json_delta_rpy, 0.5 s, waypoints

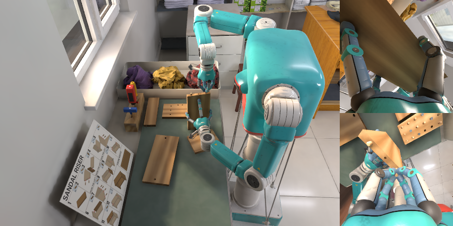R 296 -82 282, 0 0 -100, -92 -39 0, 3, tips 0 -8 123, 9 0 123, 0 8 123, -8 0 123. L 331 -64 136, 30 -95 0, 95 30 0, 113, tips 0 63 124, 93 0 111, 0 -63 125, -93 0 111. Base. Camera 236 957 1090, 18 -71 -68, -98 -18 -7

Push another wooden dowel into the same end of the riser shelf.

{"right": {"position": {"x": -0.1, "y": -0.6, "z": 11.2}, "rotation": {"roll": -0.1, "pitch": 0.2, "yaw": 0.0}, "grip": 0.08, "thumb": {"thumb_x": 0.0, "thumb_y": -4.2, "thumb_z": -0.5}, "index": {"index_x": 3.1, "index_y": 0.0, "index_z": -0.1}, "middle": {"middle_x": 0.0, "middle_y": 3.2, "middle_z": 0.0}, "ring": {"ring_x": -3.2, "ring_y": 0.0, "ring_z": 0.1}}, "left": {"position": {"x": -0.6, "y": -0.2, "z": -0.4}, "rotation": {"roll": 0.0, "pitch": 0.1, "yaw": -0.1}, "grip": 0.78, "thumb": {"thumb_x": 0.0, "thumb_y": -41.9, "thumb_z": -3.4}, "index": {"index_x": -5.0, "index_y": 0.0, "index_z": 3.9}, "middle": {"middle_x": 0.0, "middle_y": 60.3, "middle_z": -11.6}, "ring": {"ring_x": 4.2, "ring_y": 0.0, "ring_z": 3.0}}}
